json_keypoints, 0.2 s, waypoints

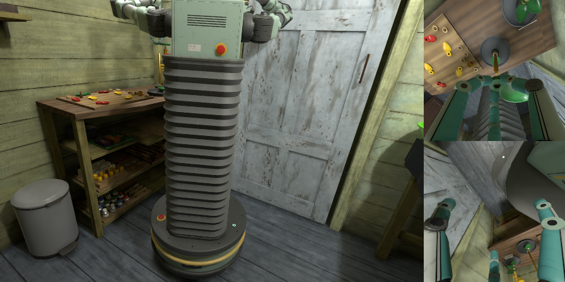R 238 -138 1171, 0 0 -100, 0 100 0, 142, tips 0 -82 147, 71 41 147, -71 41 147. L 520 372 1137, 0 0 -100, 90 -44 0, 20, tips 0 21 146, 11 -6 147, -18 -10 146. Base. Camera -997 -95 1117, 92 5 -39, 8 -100 6
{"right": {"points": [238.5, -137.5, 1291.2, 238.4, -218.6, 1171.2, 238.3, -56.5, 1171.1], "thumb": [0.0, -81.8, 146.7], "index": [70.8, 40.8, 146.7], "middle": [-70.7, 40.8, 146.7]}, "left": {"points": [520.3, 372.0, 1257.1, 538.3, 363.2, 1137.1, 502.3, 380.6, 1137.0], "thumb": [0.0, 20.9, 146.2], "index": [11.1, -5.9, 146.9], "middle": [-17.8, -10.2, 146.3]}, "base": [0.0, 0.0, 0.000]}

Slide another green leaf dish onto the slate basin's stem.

{"right": {"points": [238.9, -137.8, 1291.0, 238.7, -219.0, 1171.1, 238.7, -56.9, 1171.0], "index": [70.7, 40.8, 146.8]}, "left": {"points": [518.4, 372.7, 1234.4, 530.3, 366.0, 1114.5, 507.4, 377.2, 1114.4], "thumb": [0.0, 12.0, 142.4], "index": [-0.3, 0.9, 140.7], "middle": [-7.6, -4.4, 141.3]}, "base": [0.1, 0.0, 0.000]}
